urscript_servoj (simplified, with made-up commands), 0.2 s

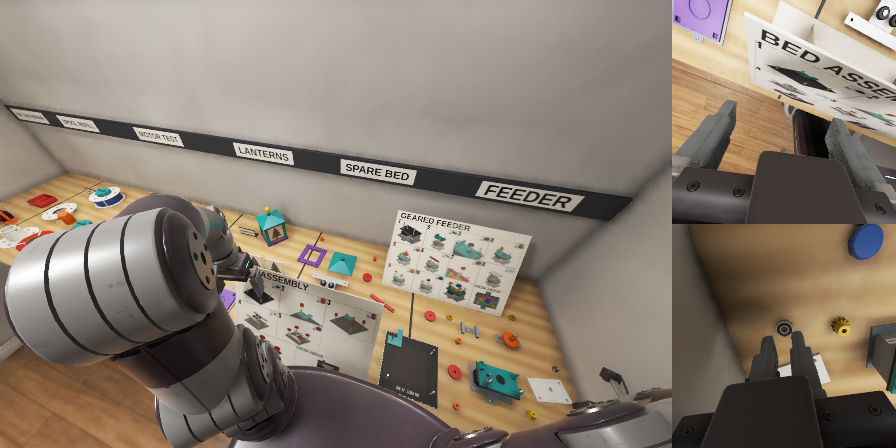R joints 60 32 25 100 0 22 119, 245 -514 855, 0 0 -100, -1 100 0, 17. L joints 42 -10 8 131 0 50 -30, 235 348 1073, 1 1 -100, 21 -98 -1, 94. Torso joints 703. Base. Camera 19 24 1584, 69 22 -69, 30 -95 0
right: servoj([1.0529, 0.5626, 0.4407, 1.7502, -0.0032, 0.3826, 2.0832])
right: rq_move(209)
left: servoj([0.7395, -0.1698, 0.1459, 2.2870, -0.0002, 0.8672, -0.5243])
left: rq_move(0)
set_torso([0.703])
set_base([0.000, 0.000, 0.0000])

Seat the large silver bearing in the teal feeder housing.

right: servoj([1.0503, 0.6034, 0.4537, 1.7264, -0.0035, 0.3545, 2.0861])
right: rq_move(177)
set_base([0.000, 0.000, 0.0001])
